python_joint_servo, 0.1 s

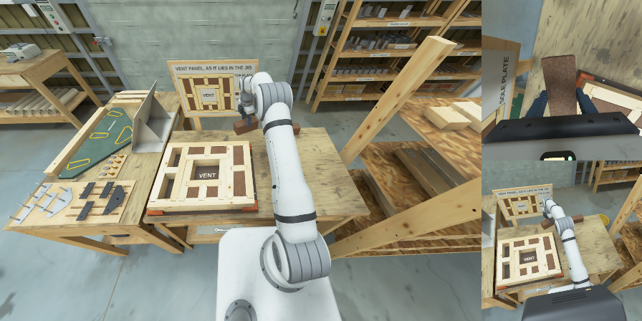R joints -7 55 60 0 62 73, 763 89 175, 4 1 -100, -91 -40 -4, 56. Torso joints 605. Base. Head -2 52. Camera -1 148 779, 62 -2 -79, -4 -100 0
arm.servo_j([-0.124, 0.962, 1.053, 0.004, 1.090, 1.276])
arm.gripper.move(0.056)
torso.move(0.605)
base.move(0.000, 0.000, 0.000)
head.move(-0.037, 0.907)

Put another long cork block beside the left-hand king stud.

arm.servo_j([-0.202, 0.921, 1.134, 0.007, 1.051, 1.204])
arm.gripper.move(0.045)
head.move(-0.036, 0.905)
